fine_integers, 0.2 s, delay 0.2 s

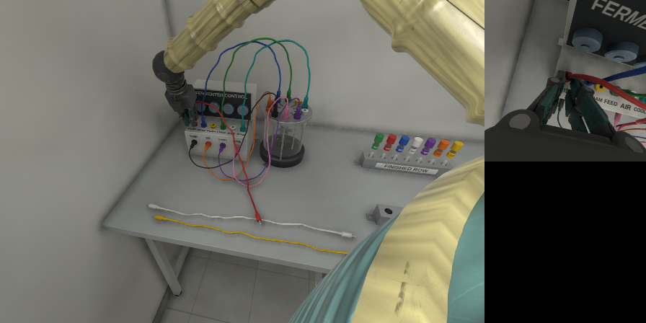R 913 112 156, 34 -16 -93, -46 -89 -1, 12. Base. Camera 134 133 602, 73 -20 -66, -27 -96 -1
91270,11197,15555,29210,-7202,5708,1220,0,0,0

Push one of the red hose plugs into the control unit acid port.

91207,11219,14915,29203,-7197,5698,0,-3,0,0
